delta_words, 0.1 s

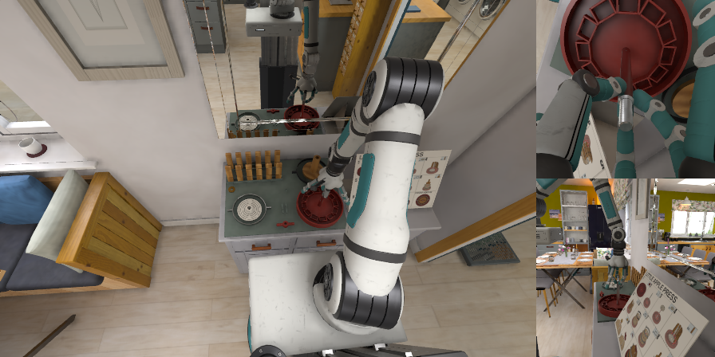R 250 853 502, 0 100 -1, 29 1 96, 10, tips 0 -13 145, 91 -29 144, 8 10 146, -8 10 145, -100 -33 140. Base. Camera 1017, 0 83 55, 100 0 0

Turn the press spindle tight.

R up 1 away 2 cw 26 close 10t500521485i498500501m487484487r511485488l499500500
